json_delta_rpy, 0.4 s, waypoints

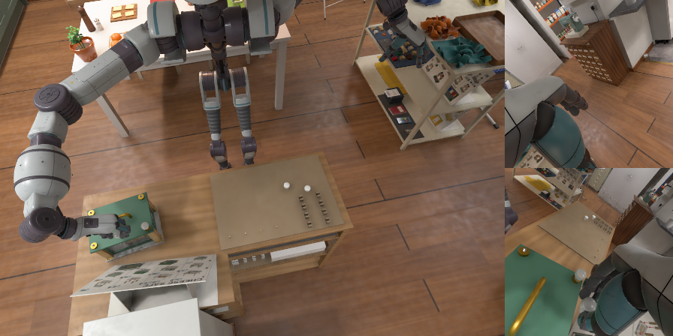R 782 -426 225, 1 1 -100, -13 99 0, 18, tips 21 37 153, 34 75 155, 9 77 154. L 267 739 409, 0 1 -100, -38 -92 -1, 119, tips 22 14 152, 30 -130 154, 6 -130 154. Base. Camera 1173 57 1210, -52 3 -86, 12 99 -4

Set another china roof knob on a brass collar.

{"right": {"position": {"x": 9.2, "y": -100.2, "z": -16.4}, "rotation": {"roll": -1.0, "pitch": 0.3, "yaw": 10.5}, "grip": 0.03, "thumb": {"thumb_x": 1.8, "thumb_y": 14.0, "thumb_z": -4.1}, "index": {"index_x": -1.6, "index_y": -8.7, "index_z": -2.8}, "middle": {"middle_x": -0.3, "middle_y": -4.9, "middle_z": -1.9}}, "left": {"position": {"x": 0.3, "y": 0.4, "z": 0.1}}}
